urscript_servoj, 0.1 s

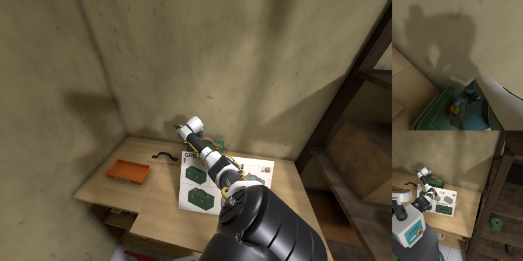R joints 27 41 58 11 -63 43, 475 -662 945, -1 0 -100, 53 -85 0, 5, tips 16 33 124, 16 61 126, 6 44 67, -10 40 59, -21 40 54. Torso joints 451. Base. Head -54 37. Camera 42 -78 1568, 46 -65 -60, -81 -58 0
servoj([0.4679, 0.7193, 1.0062, 0.1960, -1.0908, 0.7490])
rq_move(241)
set_thumb([0.016, 0.033, 0.124])
set_index([0.016, 0.061, 0.126])
set_middle([0.006, 0.044, 0.067])
set_ring([-0.010, 0.040, 0.059])
set_little([-0.021, 0.040, 0.054])
set_torso([0.451])
set_base([0.000, 0.000, 0.0000])
set_head([-0.9509, 0.6406])

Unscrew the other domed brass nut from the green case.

servoj([0.4005, 0.8210, 1.0514, 0.5724, -0.9666, 0.2776])
rq_move(255)
set_thumb([0.017, 0.045, 0.119])
set_index([0.018, 0.045, 0.120])
set_middle([0.006, 0.044, 0.065])
set_ring([-0.010, 0.040, 0.058])
set_little([-0.021, 0.040, 0.053])
set_base([0.000, 0.000, 0.0001])
